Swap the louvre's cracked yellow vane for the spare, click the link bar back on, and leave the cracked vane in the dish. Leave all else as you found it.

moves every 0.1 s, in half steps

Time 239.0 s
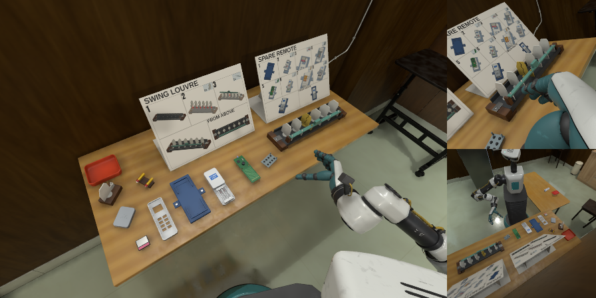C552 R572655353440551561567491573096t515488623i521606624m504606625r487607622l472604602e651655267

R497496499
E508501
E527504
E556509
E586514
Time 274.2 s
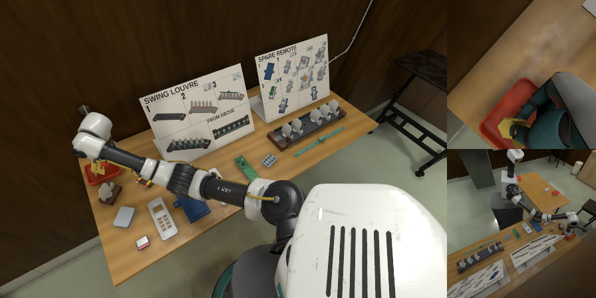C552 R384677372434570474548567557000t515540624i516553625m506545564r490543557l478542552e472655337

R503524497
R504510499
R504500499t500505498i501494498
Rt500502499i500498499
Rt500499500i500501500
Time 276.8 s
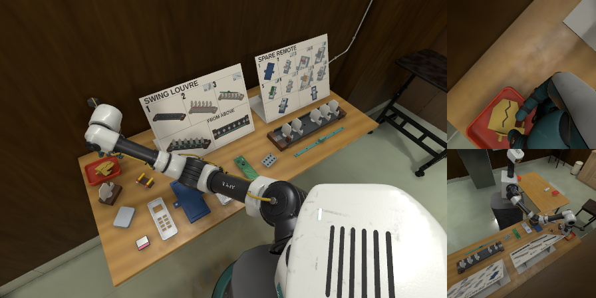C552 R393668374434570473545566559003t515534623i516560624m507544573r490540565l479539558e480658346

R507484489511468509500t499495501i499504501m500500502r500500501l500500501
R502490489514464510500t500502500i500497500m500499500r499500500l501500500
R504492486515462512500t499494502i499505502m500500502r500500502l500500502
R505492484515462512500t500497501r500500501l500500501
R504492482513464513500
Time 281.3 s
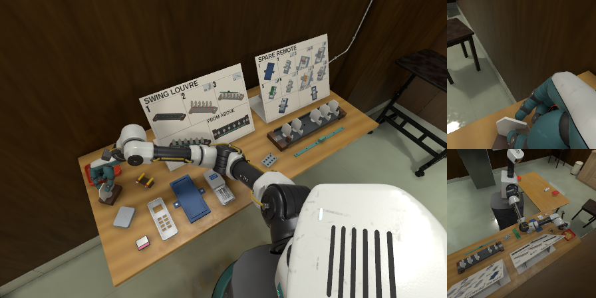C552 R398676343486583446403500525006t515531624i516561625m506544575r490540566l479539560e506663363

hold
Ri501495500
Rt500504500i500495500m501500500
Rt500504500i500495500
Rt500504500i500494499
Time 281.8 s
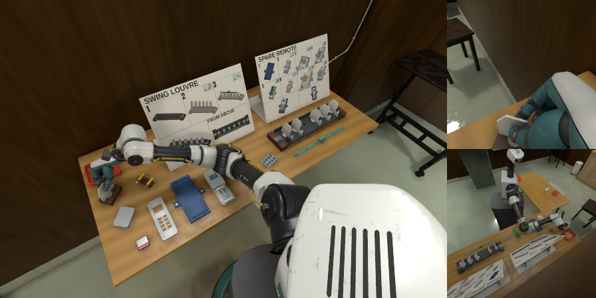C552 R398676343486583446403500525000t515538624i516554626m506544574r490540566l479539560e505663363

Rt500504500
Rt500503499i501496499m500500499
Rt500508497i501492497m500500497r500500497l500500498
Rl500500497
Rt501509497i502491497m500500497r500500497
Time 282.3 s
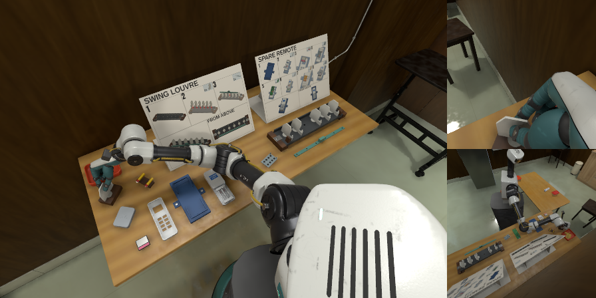C552 R398676343486583446403500525000t515539624i516552625m507544572r490540564l479539557e505663363

Rm500500497r500500497l501500497
Rm500500497r500500497
Ri501491497m500500497r500500497l501501498
Rm500500497r500500497l500500498
hold
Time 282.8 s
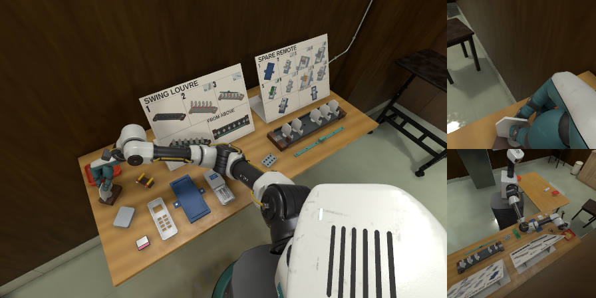C552 R398676343486583446403500525000t515539624i517552626m507544567r490540560l479540554e505663363

R501486497m500500497r500501498l500500498
R501474497
R503460497
R505450496m500501498r499501499l500501499
R511434490500504500500
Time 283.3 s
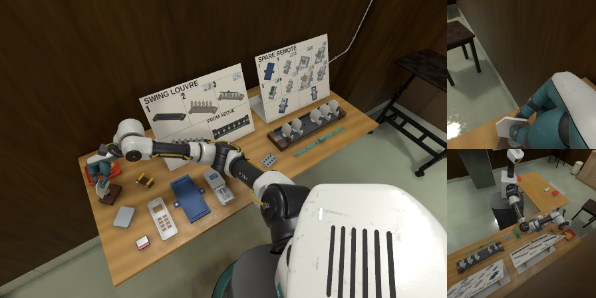C552 R398668343486583446403500525000t515539624i517552626m507545564r490541558l479540552e504660364

R518420483500508500500
R524404483502512499500r500501499l500501499
R528394488502518499500
R530390490502522499500
R530392490502522499500
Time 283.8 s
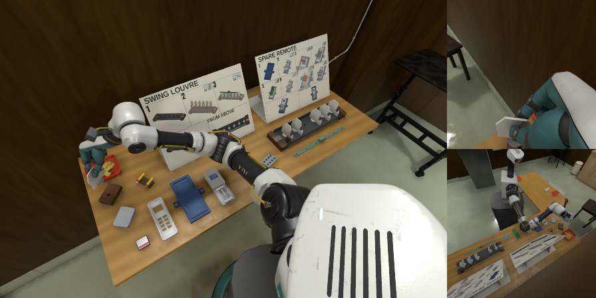C552 R404644340479584450408500539000t515539624i517552626m507545563r490542557l478541551e503652368

R528394490504522499500
R525398492501522497500
R520416491501516497500
R514440493502512499500
R509468495
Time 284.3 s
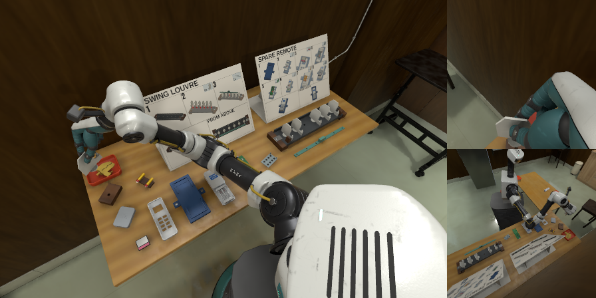C552 R408624339472585455415500553000t515539624i517552626m507545563r490542557l478541551e490649361

Rt502508497i501492497
hold
hold
hold
R503496497
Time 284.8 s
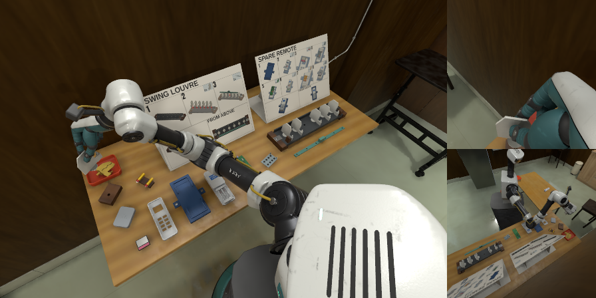C552 R408624339472585455415500553000t515539624i517552626m507545563r490542557l478541551e488649360

hold
B500501496
B499502489
B498504480
B497505472
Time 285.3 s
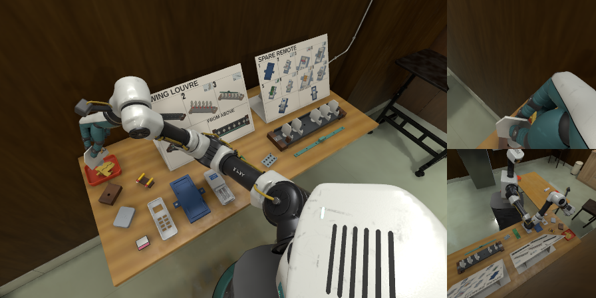C552 R413624344470585456417500556000t515539624i517552626m507545563r490542557l478541551e492649361

B496506464
B496508457
B495509451
B495510444
B494512438
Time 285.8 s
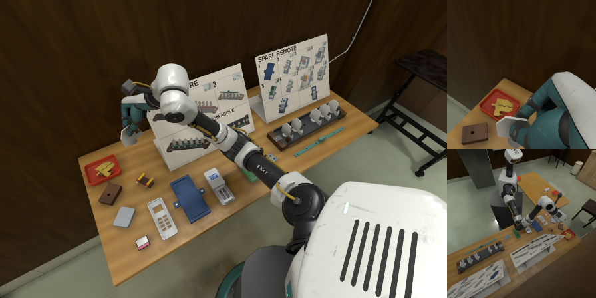C552 R435624365463585463429500571000t515539624i517552626m507545563r490542557l478541551e514649367

B494513432
B494513429
R500496497 B493514425
B493515422
B493515419
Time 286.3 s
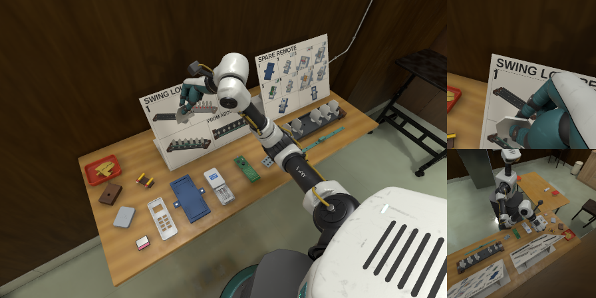C552 R474624387454585474452500588000t515539624i517552626m507545563r490542557l478541551e550649367

B493515419
B492515418
B492515419
B493515421
B493515423
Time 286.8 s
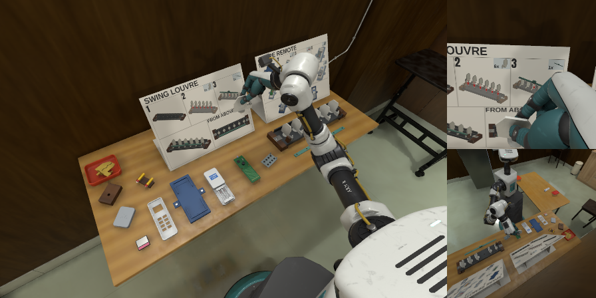C552 R523624398448585490481500598000t515539624i517552626m507545563r490542557l478541551e588649355

B494514426
B494513430
B494512434
B494511439
B495510445
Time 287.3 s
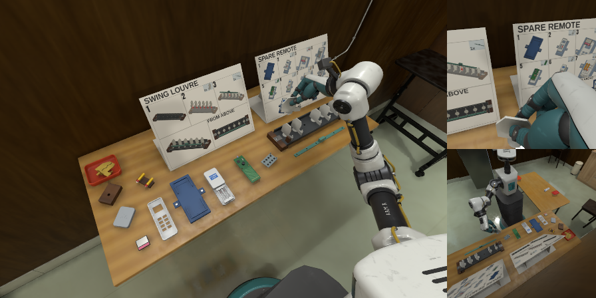C552 R563624396447585503507500600000t515539624i517552626m507545563r490542557l478541551e617649337

B495509452
B496508459
B497506466
B498505474
B498503482
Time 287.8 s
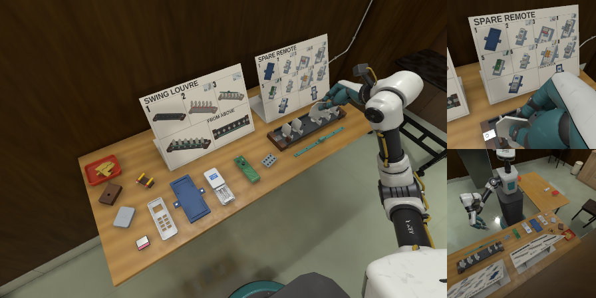C552 R584624390448585510520500598000t515539624i517552626m507545563r490542557l478541551e630649323

Rt503508498 B499502490
hold
hold
hold
hold
hold
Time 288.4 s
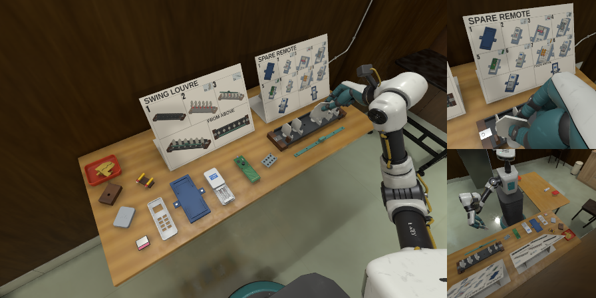C552 R585624390448585511521500598000t516539624i517552626m507545563r490542557l478541551e632649321

R504506506500508500500
R510518516502518500500
R514532526502530500500
R518538532504536500500
R520542536502540500500
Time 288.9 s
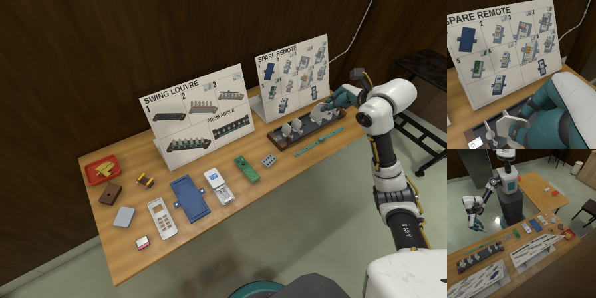C552 R588630395451585521538499593000t516539624i517552626m507545563r490542557l478541551e628655321

R520542536504542500500
R520542536504542498500
R520544536504540498500
R520544536502540498500
R520542538502542500500
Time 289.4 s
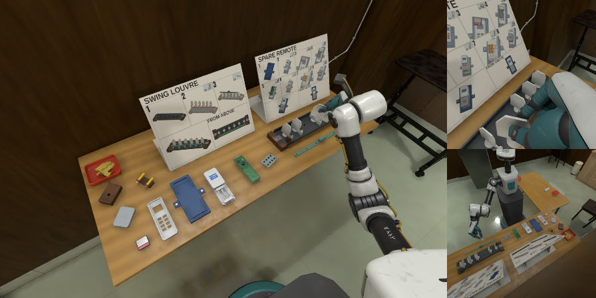C552 R594641406462584538567497574000t516539624i517552626m507545563r490542557l478541551e613665321

R520542538504542500500
R520542538504542498500
R516540534504542498500
R510534534504538500500
R502540538504528500500t501509497
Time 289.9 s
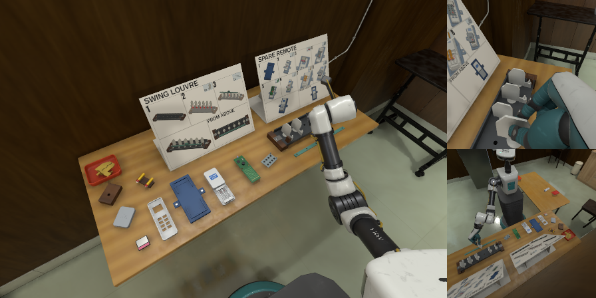C552 R599652416478583551589496546000t516539624i517552626m507545563r490542557l478541551e599669321

R496544542502518500500
R486550544
R478546542
R480540528
R490532512
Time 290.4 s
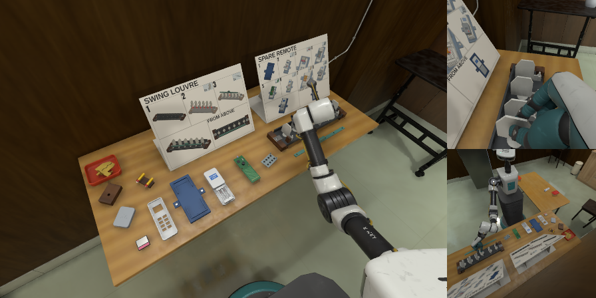C552 R596665427482583553592496539000t516539624i516552626m507545563r490542557l478541551e591668322

R498518500
hold
hold
hold
hold
R498502496500496498500
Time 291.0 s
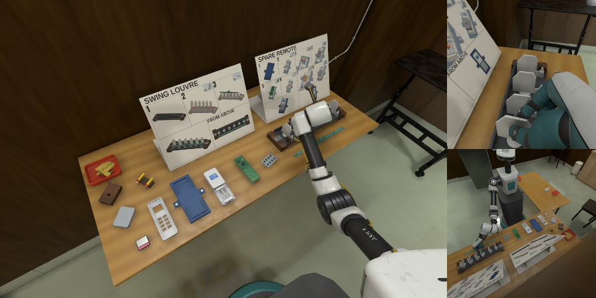C552 R596668427482583553592495539000t516539624i516552626m507545563r490542557l478541551e591669322

R498506496500490496500
R500510496500490496500
R500508496502494498500
R498510496
R498510496
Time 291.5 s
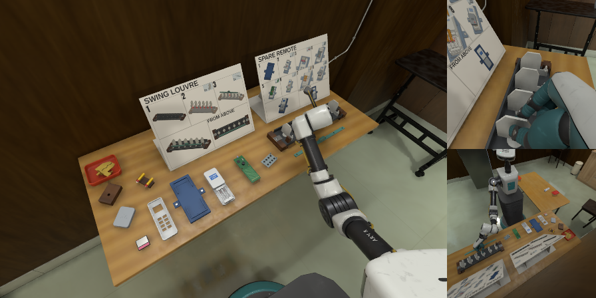C552 R596671427481583553590493544000t516539624i516552626m507545563r490542557l478541551e593671320

R498512498
R500514498
hold
R500500496
hold
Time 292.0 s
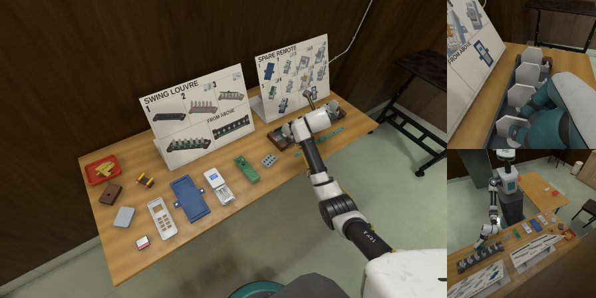C552 R596674427480583553590493544000t516539624i516552626m507545563r490542557l478541551e594672319

hold
Rt501506498i501494498
Rt500502499i500498499
Rt500499500i500501500
Rt500497500i500503500
Rt500495500i499505500
Rt500491500i499510499m500499505r500499502l500499501
Rt500495500i499508500m500500504r500498506l501498505
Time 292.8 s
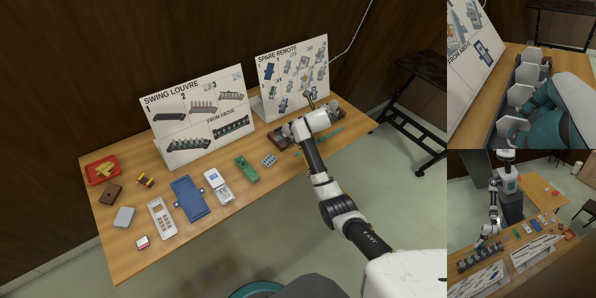C552 R596674427480583553590493544003t516534624i516558625m507545564r490542557l478541551e594672319

Rm500500505l500499504
R500494496l500499503
R502478494m500498505r500500502l500500502
R506462488500500498500t499494500i499505500r500500502
R514456472t499490500i499510500m499499504r500500502l501500502
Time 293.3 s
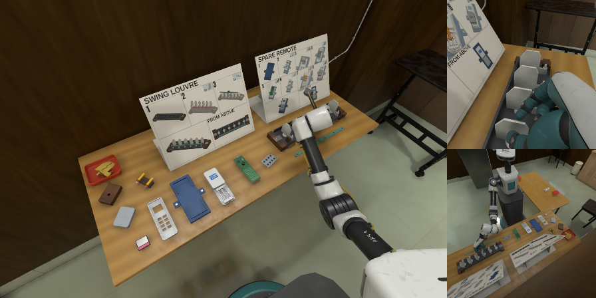C552 R597671426481583553590493544008t516530624i515564626m507543572r490540563l478540557e594672319

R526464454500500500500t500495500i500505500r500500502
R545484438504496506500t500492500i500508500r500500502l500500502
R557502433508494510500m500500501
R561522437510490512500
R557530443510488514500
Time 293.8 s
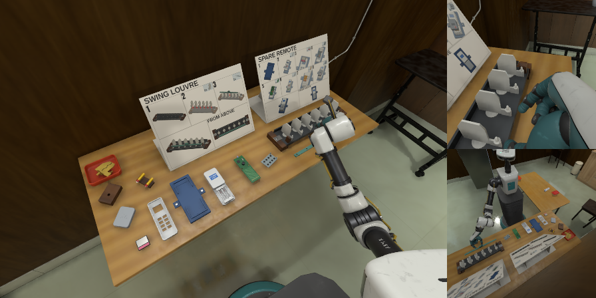C552 R608669413475579556588495547025t515519624i515575626m506543574r490540566l478540559e617677309

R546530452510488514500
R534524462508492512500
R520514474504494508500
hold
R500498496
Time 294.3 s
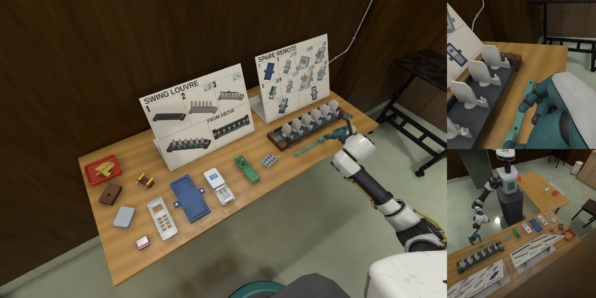C552 R615674405465573558585500552026t515518624i515575626m506543574r490540566l478540559e646667296

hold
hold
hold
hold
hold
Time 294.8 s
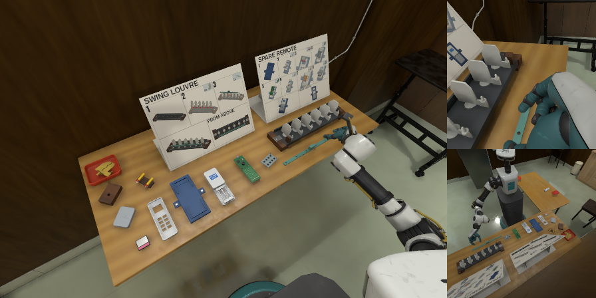C552 R615674405465573558585500552026t515518624i515575626m506543574r490540566l478540559e646667296

hold
R496496496
R482496484
R464494468
R447494451
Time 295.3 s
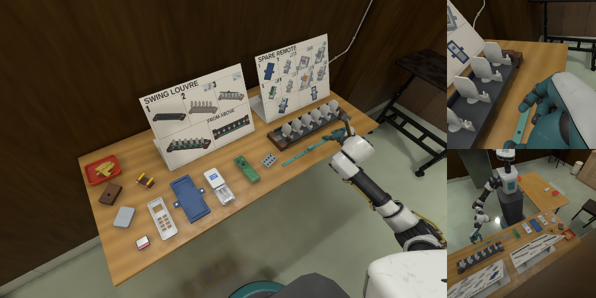C552 R612674402465573558585500552026t515518624i515575626m506543574r490540566l478540559e645669295

R435496443502500502500
R441496449
R456496464
R476496480
hold
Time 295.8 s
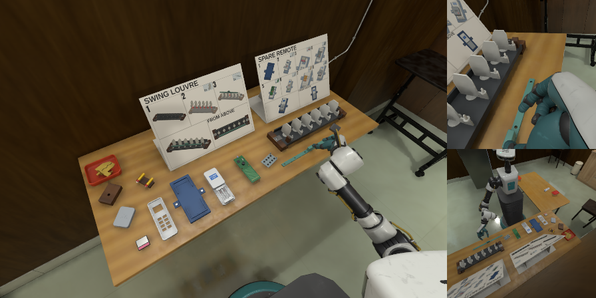C552 R600674392464573559585500552026t515518624i515575626m506543574r490540566l478540559e633681292

hold
hold
R494514504
R490530508498498500500
R488540512
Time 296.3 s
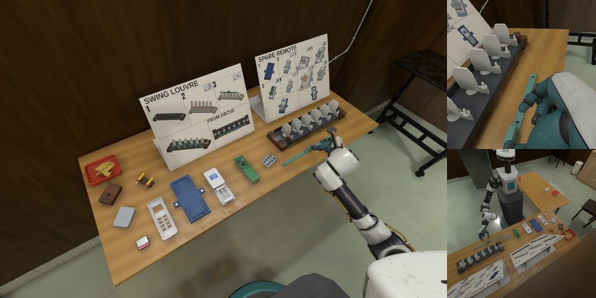C552 R599678393463573557585501553026t515518624i515575626m506543574r490540566l478540559e630683291

R490538512
R492532510
R494522506
R496516504
R496514502
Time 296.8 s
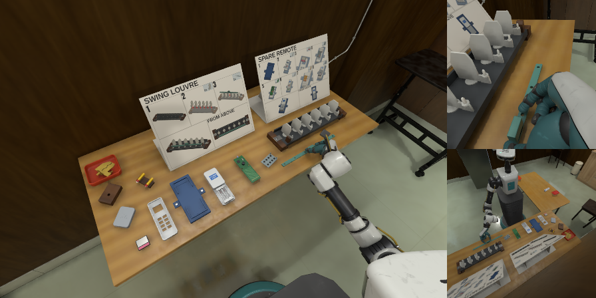C552 R597686396463573557585501553026t515518624i515575626m506543574r490540566l478540559e625687290

R498508500
R498502500
hold
hold
hold
Rt500505500i500494500
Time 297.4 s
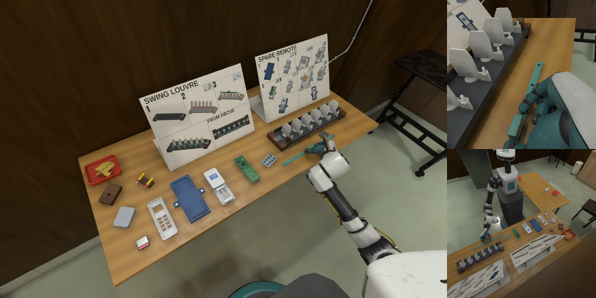C552 R597687396463573557585501553026t515519624i515575626m506543574r490540566l478540559e624688289

hold
Rt500505500i500494500
Rt500504500i500494500
Rt500504500i500494500
Rt500504500i500494500
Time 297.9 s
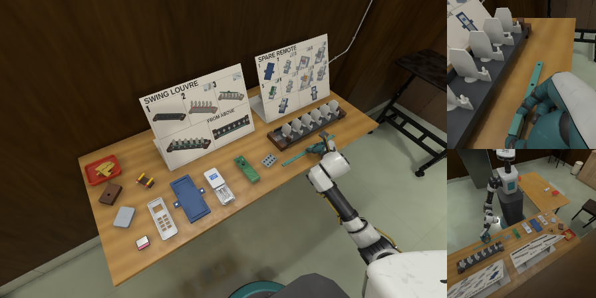C552 R597687396463573557585501553016t515525624i515567626m506543574r490540566l478540559e624688289

Rt500501500i500496499
Rt500506499i501493498m500500498r500500498l501500499
Rt500509498i501491497m500500497r500500497l501500497
Rt501509498m500500497
Rt501511498i501491498m500500497r500500497
Rt501510498m500500497r500500497l501501498
Rm500500497l501501498
Ri501490498m500500497r500500497l500500498
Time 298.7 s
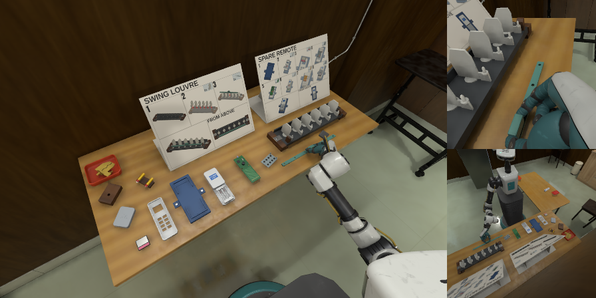C552 R597687396463573557585501553014t515525624i515566626m506543569r490540561l479540555e624688289

Rm500500497l500500498
R500494496m500500497r500501497l500500498
R500480496
R500460498m500500497r500501498l500501498
R498436500
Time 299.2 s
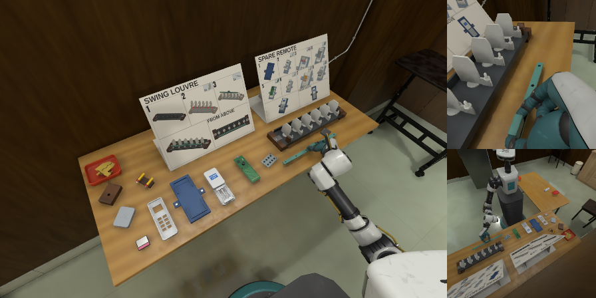C552 R597683396463573557585501553014t515525625i515566626m506544564r490541557l479541552e624687291

R500422504m500501498r499501499
R510424520
R520440538500502498500
R529466556t500509498m500501500r500501499
R531486564
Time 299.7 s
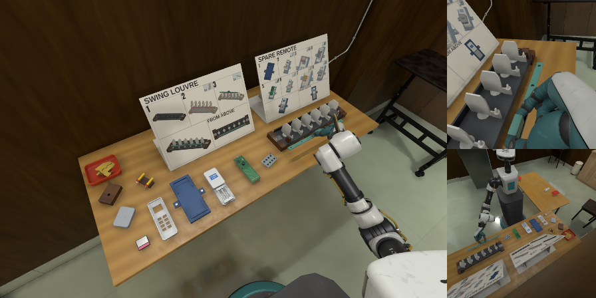C552 R602669405465574557585500552015t515525625i515566626m506545563r490542556l478541551e625680302

R533496568
R533496566
R527498558
R517498548
R504502536
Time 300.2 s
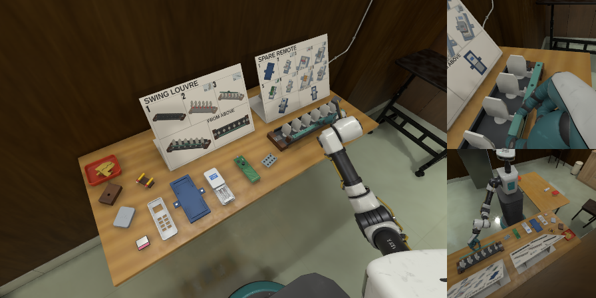C552 R608670421464574557585500552015t515525624i515566626m506545563r490542556l478541551e621674310

R494504526
R490502514
hold
R498496498
hold
hold
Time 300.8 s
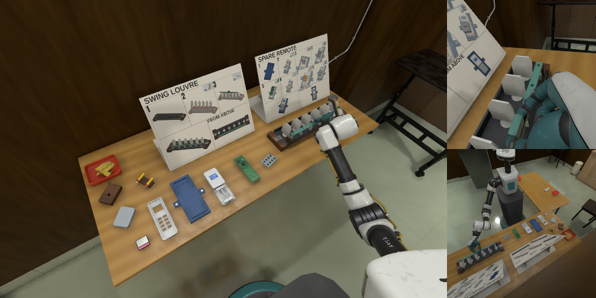C552 R607671424465574558585500552015t515525624i515566626m506545563r490542556l478541551e617674312

R500498496
R500502496502500502500
R500506498
R498508498
R498508498
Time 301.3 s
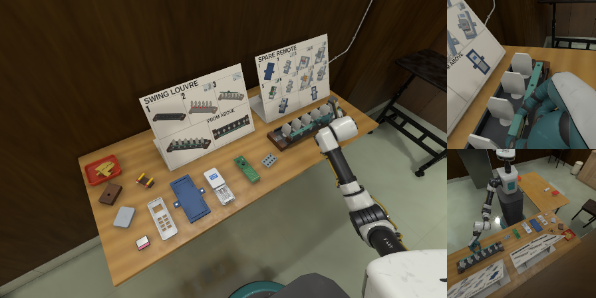C552 R607673424464573558585501552015t515525624i515566626m506545563r490542556l478541551e617675311

R498508496
R500504496
hold
R500496498
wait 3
R498500498
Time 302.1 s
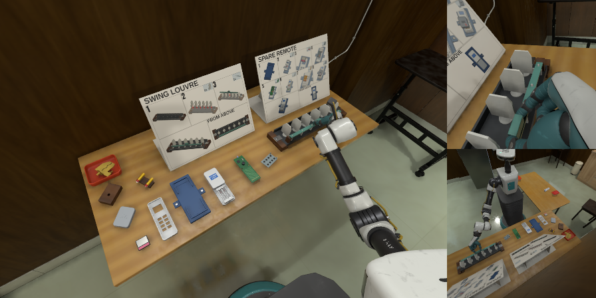C552 R607674424464573558585501552015t515525624i515565626m506545563r490542556l478541551e617675311

R498502498
R500504496
R500504496
hold
R500498498
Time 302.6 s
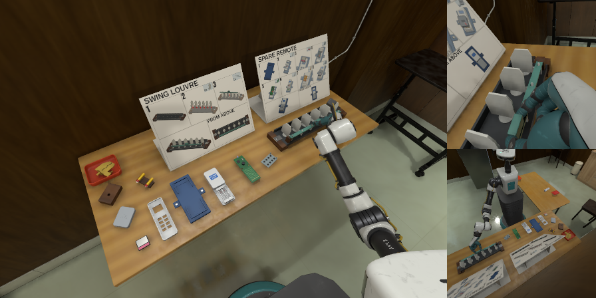C552 R607675424464573559585500552015t515525624i515565626m506545563r490542556l478541551e617676310

R500494498
R500492498
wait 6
R500494496t501507498i501493498
Rt500502500i500498500
Rt500499500i500501500
